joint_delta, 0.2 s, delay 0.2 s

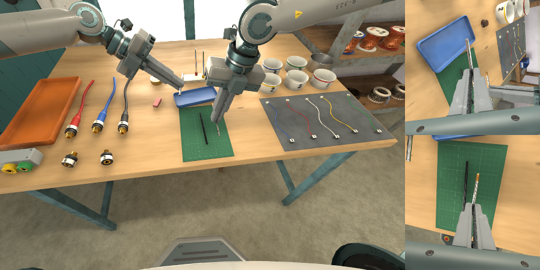R joints 121 32 -116 122 -69 56 78, 486 -67 71, 0 23 -97, 4 -97 -23, 4. L joints 99 42 -99 102 133 -49 39, 596 39 107, -7 -76 -65, -5 -64 76, 5. Torso joints 534. Camera 130 -3 451, 61 -4 -79, -6 -100 0

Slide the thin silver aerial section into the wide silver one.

R456681545583504349480496 L516389475484475580576495
